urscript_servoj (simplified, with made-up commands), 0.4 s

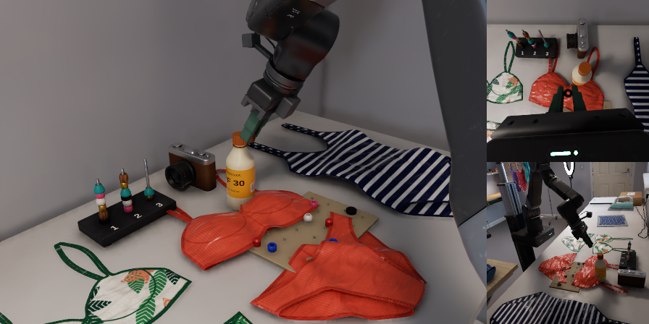R joints 20 46 68 26 45 128, 684 -222 198, 47 15 -87, 29 -96 -1, 16. Torso joints 457. Base. Camera 77 274 526, 70 -55 -45, -62 -78 -1
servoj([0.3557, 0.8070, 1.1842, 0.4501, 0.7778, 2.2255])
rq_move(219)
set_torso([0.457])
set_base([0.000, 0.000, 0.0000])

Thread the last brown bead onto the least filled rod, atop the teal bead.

servoj([0.2188, 0.8868, 1.0109, 0.3606, 0.8161, 2.4113])
rq_move(254)
set_base([0.000, 0.000, -0.0004])
